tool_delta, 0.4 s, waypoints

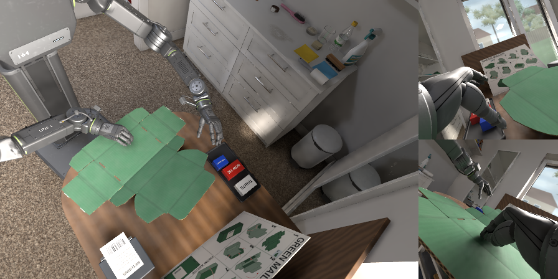R -130 875 462, 66 75 -5, 72 -65 -25, 0, tips 11 40 103, 19 40 105, 3 43 105, -11 42 103, -23 40 92. L 159 767 434, 2 68 -73, -51 64 58, 81, tips 12 10 103, 18 -89 104, 3 -90 106, -11 -90 102, -24 -87 86. Base. Camera 888, 19 86 48, 98 -22 0

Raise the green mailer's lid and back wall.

R498496506501500501500t502503499i499495498m500496499r500498499l500500500 L491502530505498506500t500500500i500500500m500501500r500500500l500499499 B500500500
